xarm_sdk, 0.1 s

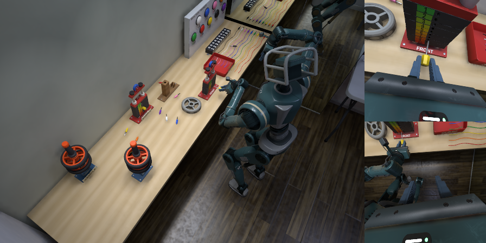R 328 -225 384, 25 11 -96, 42 -91 1, 50. L 474 -28 92, 71 18 -68, 27 -96 2, 21. Base. Camera -333 1086 1521, 44 -39 -81, -67 -74 -1
right.set_servo_cartesian([327.8, -225.0, 383.8, 179.6, -15.7, 25.0])
right.set_gripper_position(389)
left.set_servo_cartesian([474.1, -27.9, 91.5, 178.1, -47.4, 16.8])
left.set_gripper_position(160)
base.move(0.0, 0.0, 0.0)

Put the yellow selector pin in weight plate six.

right.set_servo_cartesian([327.8, -225.0, 383.9, 179.6, -15.7, 24.9])
left.set_servo_cartesian([476.1, -27.1, 91.5, 178.1, -47.4, 16.8])
left.set_gripper_position(3)
base.move(0.2, 0.0, 0.0)
